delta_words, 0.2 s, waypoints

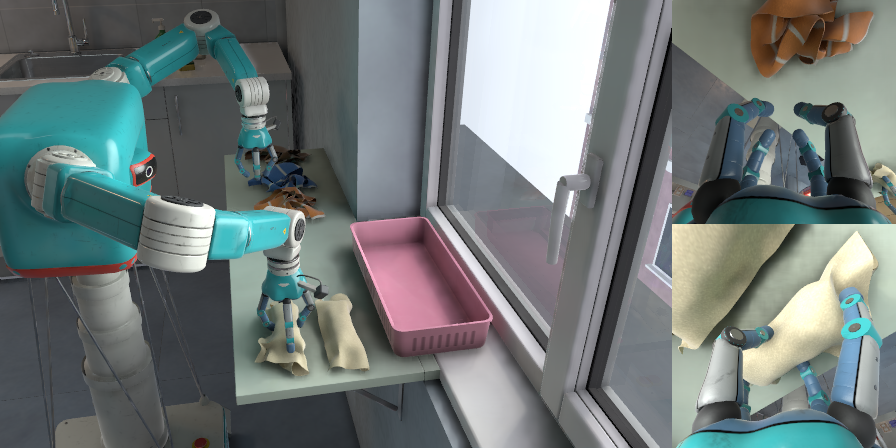R -103 732 970, -1 100 -1, -98 -1 -18, 37, tips 0 -24 123, 76 0 122, 0 26 124, -75 0 122. L -213 630 1482, -2 100 0, 99 2 17, 34, tips 0 24 123, 24 0 123, 0 -24 123, -24 0 123. Base. Camera 768, 0 47 88, 100 1 0

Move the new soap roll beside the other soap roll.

R left 6 down 7 near 1 close 15t500520491i500500500m500473486r500500500 L right 0 open 1t500500500i500500500m500500500r500500500 B500500500
